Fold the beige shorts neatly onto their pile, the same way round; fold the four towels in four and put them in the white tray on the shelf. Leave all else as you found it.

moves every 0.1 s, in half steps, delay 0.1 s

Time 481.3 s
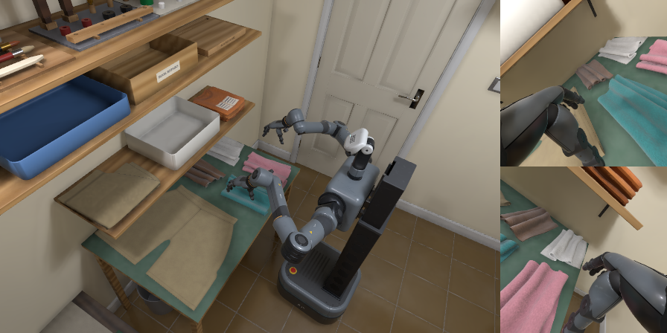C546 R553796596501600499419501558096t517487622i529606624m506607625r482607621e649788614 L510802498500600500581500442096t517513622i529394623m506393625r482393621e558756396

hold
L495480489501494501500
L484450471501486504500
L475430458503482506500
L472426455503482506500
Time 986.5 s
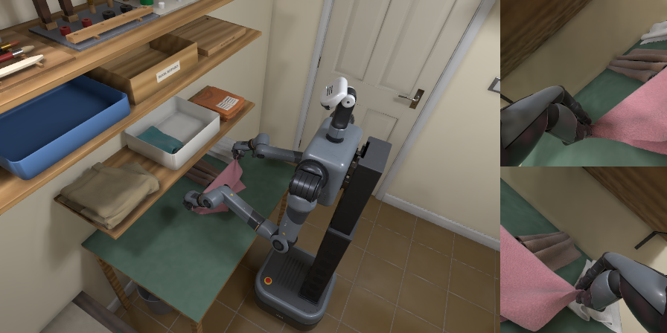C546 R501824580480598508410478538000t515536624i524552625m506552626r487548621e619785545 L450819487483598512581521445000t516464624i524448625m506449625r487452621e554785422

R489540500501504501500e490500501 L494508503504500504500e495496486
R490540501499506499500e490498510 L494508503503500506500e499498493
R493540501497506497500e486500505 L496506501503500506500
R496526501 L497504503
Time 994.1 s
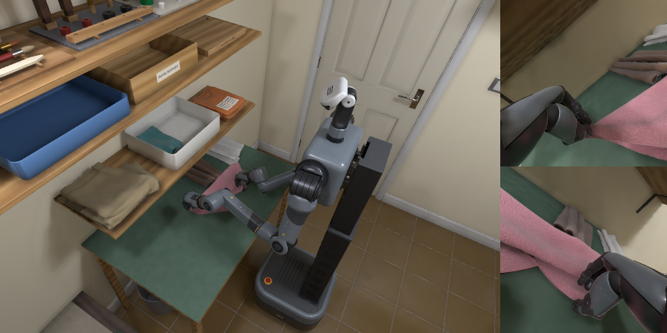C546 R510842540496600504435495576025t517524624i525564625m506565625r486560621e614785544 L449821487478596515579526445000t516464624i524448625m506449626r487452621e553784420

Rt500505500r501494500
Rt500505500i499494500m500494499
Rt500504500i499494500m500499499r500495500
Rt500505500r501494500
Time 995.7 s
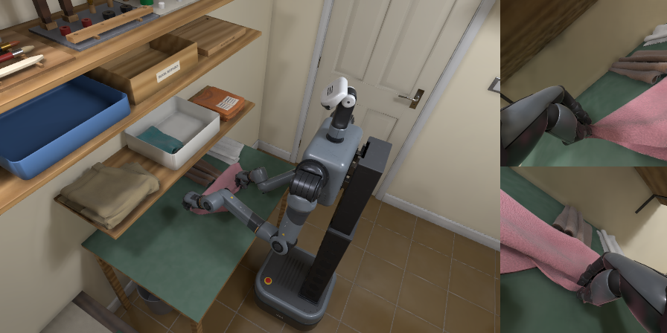C546 R510842540496600504435494576001t517543623i525560625m506561624r487552621e614785544 L449821487478596515579527445000t516464624i524448625m506449626r487452621e553784420

hold
Ri498478491
Rt505530484
hold
hold
R504508499
hold
R504506499
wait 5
R515484510497492497500 L523496487497498494500
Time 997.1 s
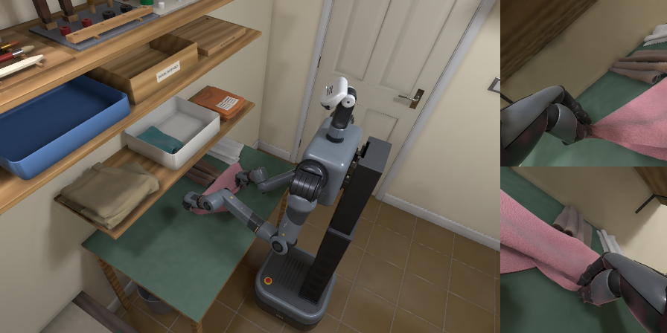C546 R510842540496600504435494576000t517545623i525560625m506560624r487553621e615785544 L449821487478596515579526445000t516464624i524448625m506449626r487452621e553784420

R526460522497486497500 L543492473493496490500
R529446528499484499500 L552486471492496488500
R526442525500484497500 L552482473492496488500
R522442521497486494500 L546480476492496488500
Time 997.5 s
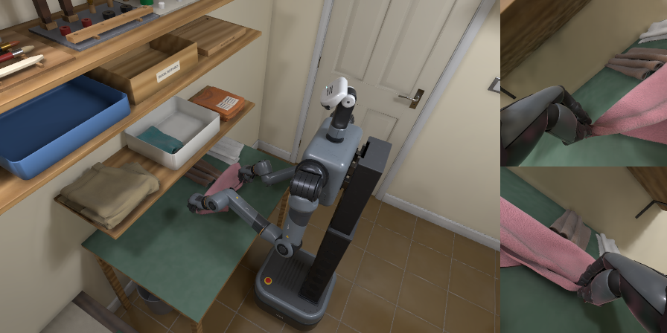C546 R515834545497600503428496569000t517545623i525559625m506560624r487553621e621784548 L458819482485598510582518446000t516464624i524448625m506449626r487452621e558784417

R518440516496488496500e519490529 L538476479493496487500
R518440513496490496500e515490527 L535466481493496487500
R521438513496490493500 L536456483492496488500
R519438512496490493500 L536448486492498488500
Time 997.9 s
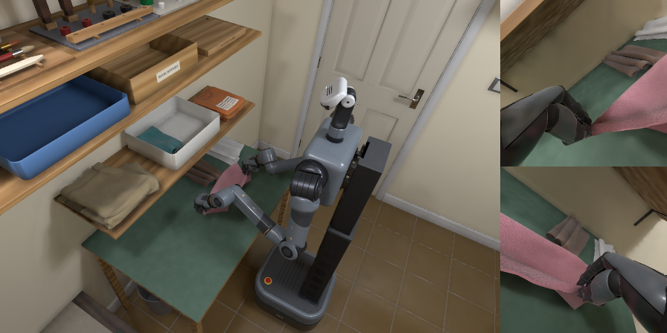C546 R519821548500600500422500563000t517545623i525559625m506560624r487553621e626782554 L466813478493600505585509448000t516464624i524448625m506449626r487452621e562784414

R518436508496490493500 L534442487492498486500
R517436506496490493500 L530440488492496486500
R514436506496490493500 L526442490492496488500
R514438503496492493500e487494518 L526446490493498490500
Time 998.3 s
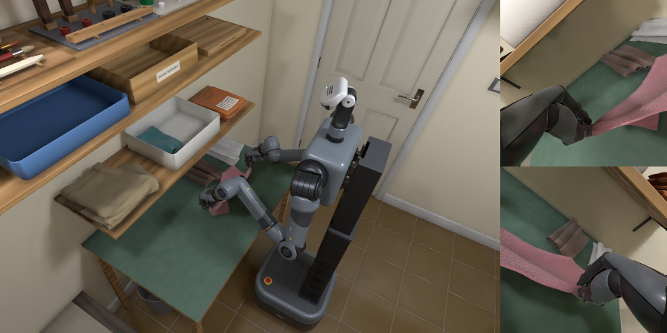C546 R523807550505600497418506557000t517545623i525559625m506560624r487553621e626781558 L474801475502600499587498450000t516464624i524448625m506449625r487452621e561784414

R514436503496494493500 L526446490493500490500
R514436503496496493500 L523446489495500491500
R513436502495496494500 L522448491495500491500
R511434500495496494500 L520448492496500493500
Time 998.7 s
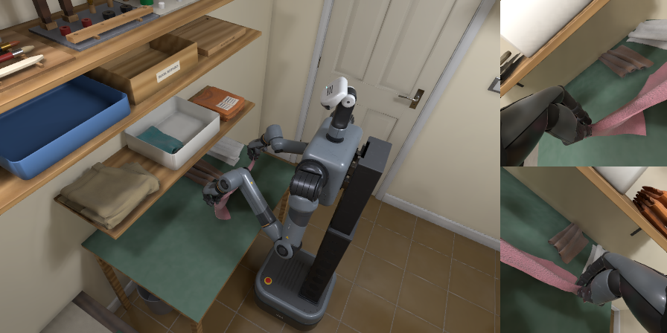C546 R526793550510599494416511553000t517545623i525559625m506560624r487553621e623780561 L479789472508600495587491451000t516464624i524448625m506449625r487452621e557784415

R511434500496494493500 L520446492496500493500
R510436499496494493500 L519446491495500491500
R510440499497496494500 L516450493495500491500
R506462497499498496500 L507468496
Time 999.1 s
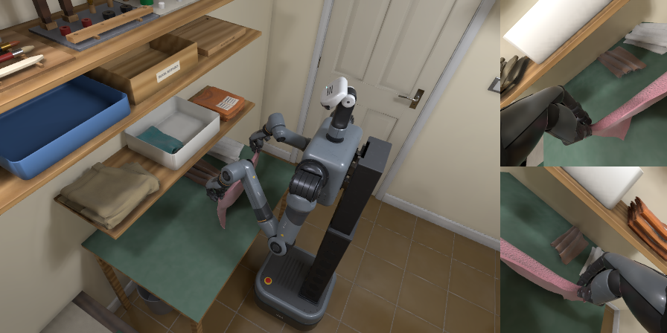C546 R529779550514599491414517549000t517545623i525559625m506560624r487553621e615780561 L484778471513599492586485452000t516464624i524448625m506449625r487452621e551784418

R501486499
hold
hold
hold
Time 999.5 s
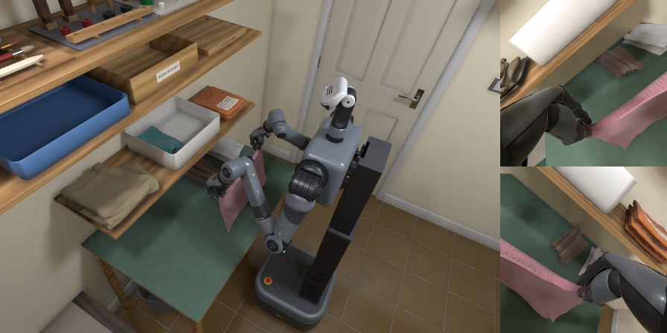C546 R529776550516598491414518548000t517545623i525559625m506559624r487553621e611780562 L484775470515599492586483452000t516464624i524448625m506449625r487452621e547783420

hold
hold
hold
hold
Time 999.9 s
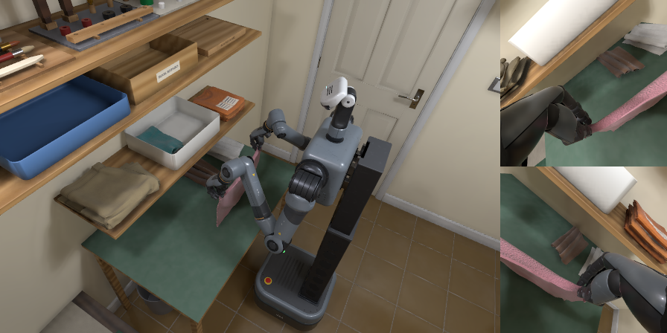C546 R529776550516598491414518548000t517545623i525559625m506560624r487553621e611779562 L484775470515599492586483452000t516464624i524448625m506449625r487452621e547783420

hold
hold
hold
hold
